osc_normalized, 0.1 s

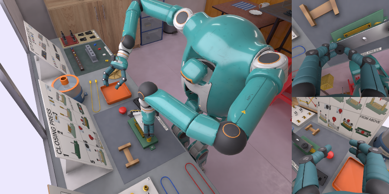R 469 -223 163, 66 47 -59, 56 -83 -2, 45, tips 0 -31 145, 12 30 146, -12 30 147. L 425 70 100, 0 2 -100, -47 -88 -1, 16, tips 0 17 145, 12 -16 146, -12 -16 147. Base. Camera 672 495 809, -34 -61 -71, -87 49 -1

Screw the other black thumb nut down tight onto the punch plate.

[0.000, 0.000, 0.000, 0.000, 0.000, 0.000, 0.28, 0.000, 0.000, 0.000, 0.000, 0.000, 0.000, 0.000, 0.000, 0.000, 0.000, 0.003, 0.000, 0.002, 0.004, -0.315, 0.98, 0.000, 0.000, 0.000, 0.000, 0.000, 0.000, 0.000, 0.000, 0.000, 0.000, 0.000, 0.000]
